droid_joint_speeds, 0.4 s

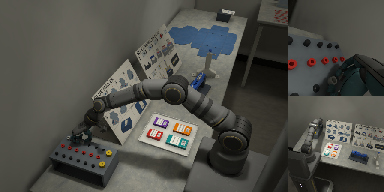R joints 1 55 11 67 21 28 -50, 651 123 95, 0 0 -100, 81 59 0, 13, tips 15 21 91, 14 57 92, 5 37 62. Torso joints 572. Base. Camera 104 736 991, 30 -72 -63, -92 -40 2

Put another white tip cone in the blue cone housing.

[0.01, 0.02, 0.00, -0.01, 0.00, 0.00, -0.01, 0.95, 0.001, 0.013, 0.000, 0.001, -0.022, -0.002, 0.000, 0.000, 0.000, 0.000, 0.000, 0.000, 0.000]
